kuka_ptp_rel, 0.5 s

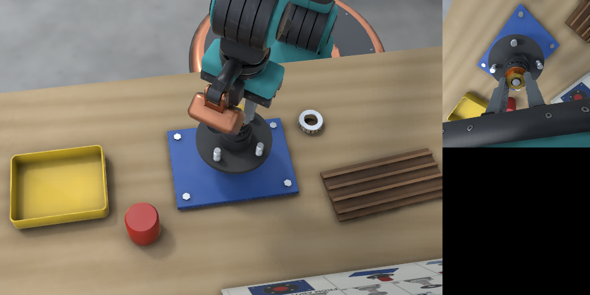R joints 28 -5 103 0 82 5, 545 -258 178, 0 0 -100, 54 84 0, 27. Base. Camera 1027 -364 909, -49 9 -87, 10 99 4

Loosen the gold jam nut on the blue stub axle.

PTP_REL {A1 0.01, A2 -0.07, A3 0.03, A4 0.04, A5 0.01, A6 -57.91}
GRIP(0.0)
